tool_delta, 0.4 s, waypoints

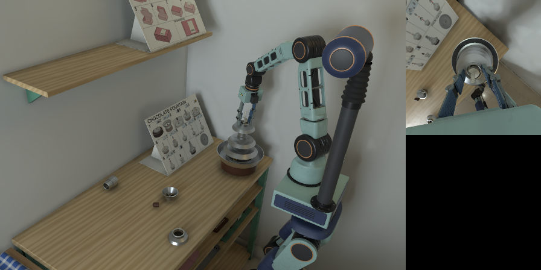R 256 839 1630, -5 99 13, 92 0 38, 48. Base. Camera 1897, 3 50 87, 100 -6 0

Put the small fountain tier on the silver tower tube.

R499500510500500500488 B500500500
